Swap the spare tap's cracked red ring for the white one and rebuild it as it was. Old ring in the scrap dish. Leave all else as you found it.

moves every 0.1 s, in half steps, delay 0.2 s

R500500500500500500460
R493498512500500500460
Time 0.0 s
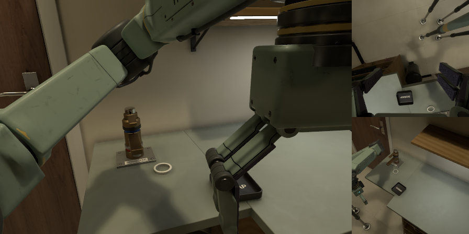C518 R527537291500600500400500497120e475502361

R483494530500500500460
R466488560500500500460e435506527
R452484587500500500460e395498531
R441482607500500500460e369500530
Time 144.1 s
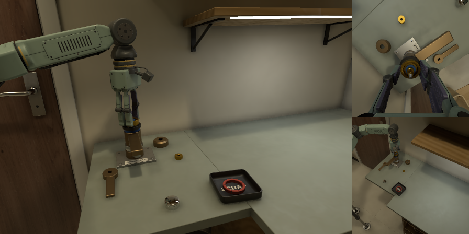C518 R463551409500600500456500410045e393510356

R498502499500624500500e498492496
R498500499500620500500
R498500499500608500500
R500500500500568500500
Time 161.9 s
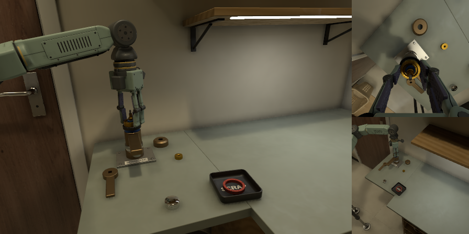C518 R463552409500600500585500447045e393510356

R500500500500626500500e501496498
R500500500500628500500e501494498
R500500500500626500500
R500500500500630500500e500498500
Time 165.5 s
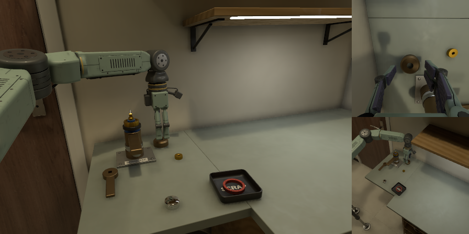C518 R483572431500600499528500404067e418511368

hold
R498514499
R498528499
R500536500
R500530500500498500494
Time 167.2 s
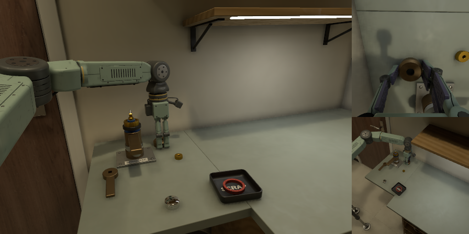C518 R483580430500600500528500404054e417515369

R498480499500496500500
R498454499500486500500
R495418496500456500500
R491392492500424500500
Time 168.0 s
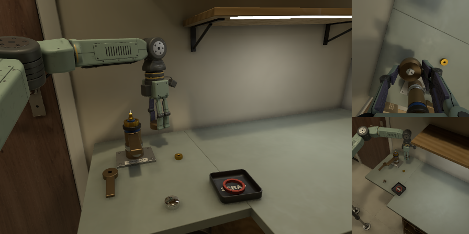C518 R481559429500600500569500428054e417503365

R438424434499398502500e434472457
R433446427499404502500e424484454
R444482439497432500500e432506466
R460504457497460500500e449512477
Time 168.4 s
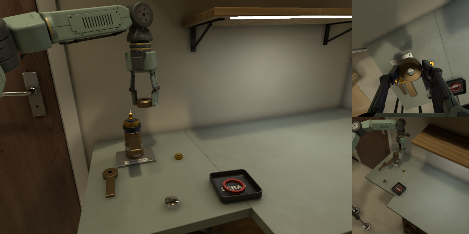C518 R472538418500600501600500495054e407495357

R481514479497484500500
R495508493
hold
R500502500
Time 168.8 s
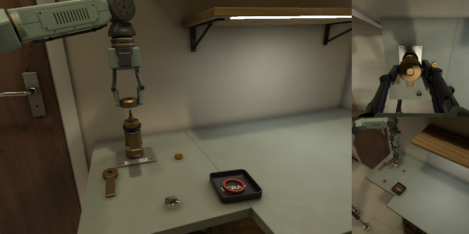C518 R463536409500600500596500528054e396496352

R500504500
R499516502
R499532502
R500546500
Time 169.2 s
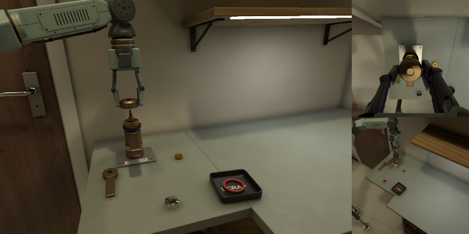C518 R463537409500600500596500528054e396496352

R500552500
R500550500
R500542500
R501528498
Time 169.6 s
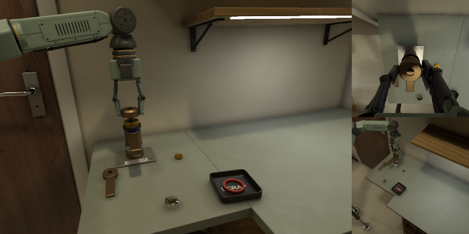C518 R463545409500600500596500528054e394500353

R500514500500500500510
R500504500500500500505
R500500500
hold
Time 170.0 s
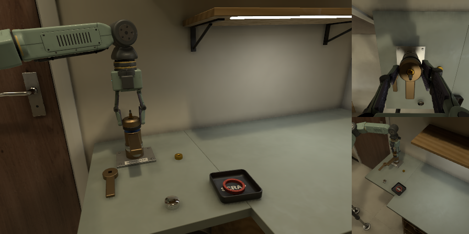C518 R463552409500600500596500528056e393502353

hold
hold
R500480500500500500508
R498456499
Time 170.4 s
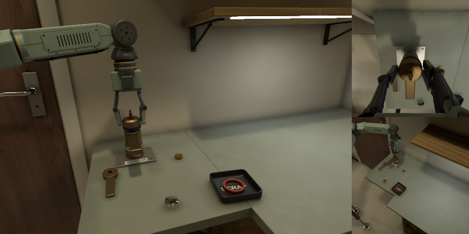C518 R463552409500600500596500528059e393502353

R495430491503500500500
R492422478503500500489
R483442458
R472480439502500501500
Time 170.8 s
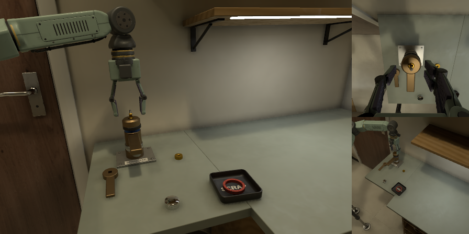C518 R463542408500600501596500528067e394499352

R465530425503500503500
R463566418e429526450
R467594424502500501500e433542459
R474606437503500500500
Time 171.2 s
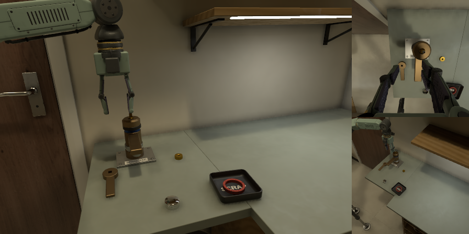C518 R457540395499600503596500528054e386495344

R481614451504500501500
R487610466
R491590480
R495564491500502500500
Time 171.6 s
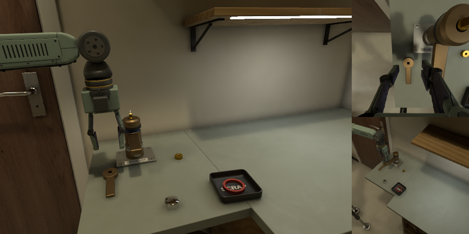C518 R452562383498600506596500528054e375503336

R498534499
R500514500
hold
hold
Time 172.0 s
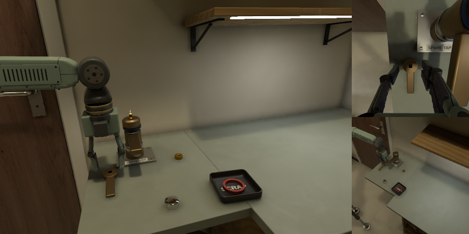C518 R451573381498600506596500527054e372509336

hold
R500510500
R500520500
R501528498
R500526500500500500494
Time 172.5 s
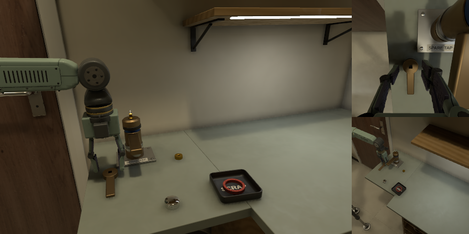C518 R451575381498600506596500527054e372509336

R500518500
R500510500
hold
hold
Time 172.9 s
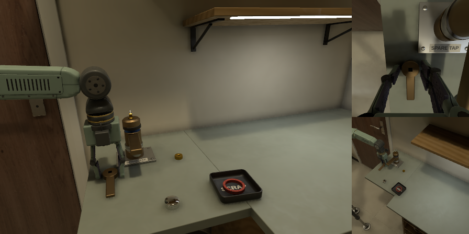C518 R451579381498600506596500527048e372511337

R500500500500500500484
hold
hold
hold
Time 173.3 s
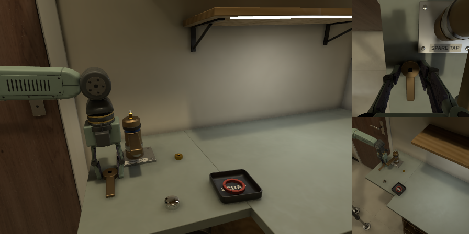C518 R451580381498600506596500527041e372512337

hold
hold
hold
hold
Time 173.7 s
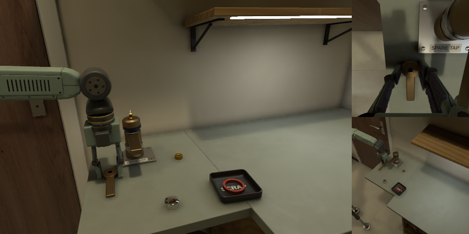C518 R451580381498600506596500527040e372512337

R500478500
R502454501
R502418507
R506392512496498499500e514462499
R509378523e525458507
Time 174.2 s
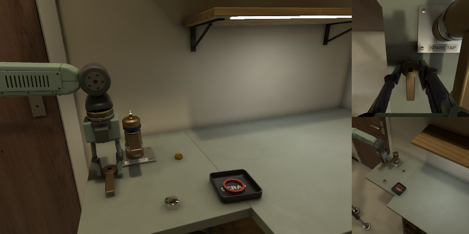C518 R451576381498600506596500527040e372510336

R516382534494500498500
R524384553
R531396569496500499500
R537424584494500501500
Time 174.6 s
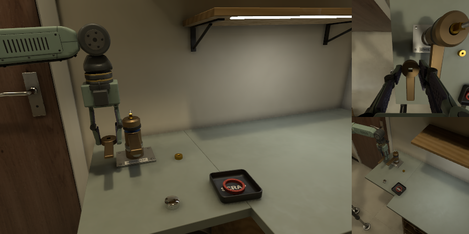C518 R453552385499600504596500528040e376501337

R541452592
R535484577498500499500
R524506553
R510512526
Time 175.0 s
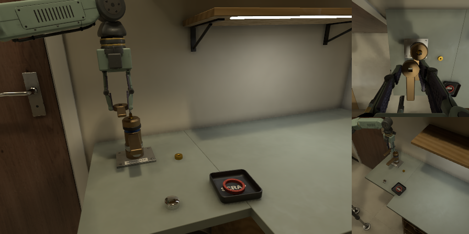C518 R460535402500600499596500527040e391495347

hold
hold
hold
R500512500
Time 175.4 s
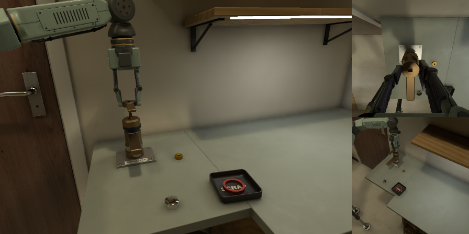C518 R464536409500600500596500528040e396496352

R500522500
R500528500
R500526500
R500526500
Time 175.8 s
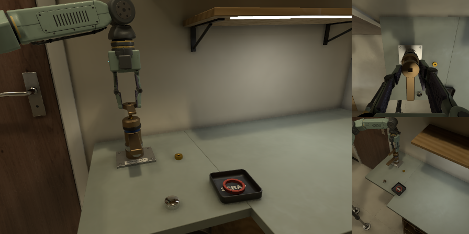C518 R464539408500600500596500528040e396497352

R500524500
R500520500
R500510500
hold
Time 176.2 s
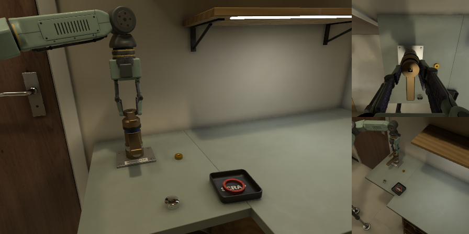C518 R464544409500600500596500528040e394499352

hold
R500500500500500500510
R500500500500500500505
hold
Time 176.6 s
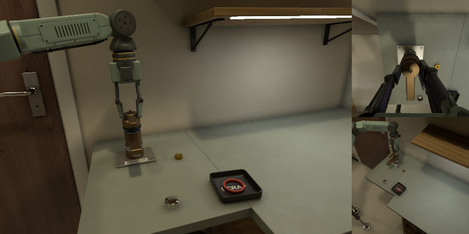C518 R464545409500600500596500528040e394499352

hold
R500490500500500500509
R500472500
R514458499
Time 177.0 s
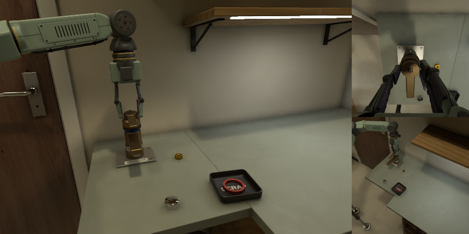C518 R464545408500600500596500528045e394499352

R535454495
R566472492499500502483
R591500489
R604532489500500500500
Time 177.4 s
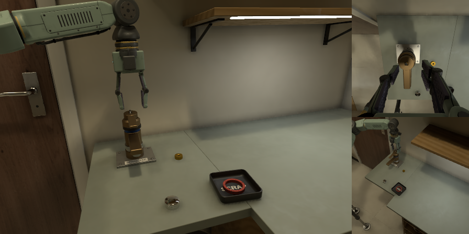C518 R468537408500600500596500528054e397496353

R600558488e555526540
R588580489e547536538
R572596491
R553602495
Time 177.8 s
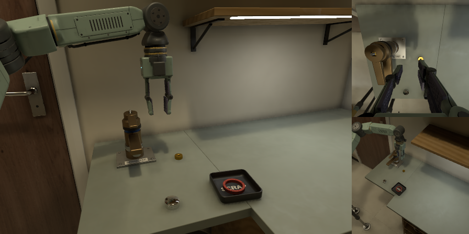C518 R488545405500600499596500528037e410497360

R537606496
R523596498
R510574498
R503544500
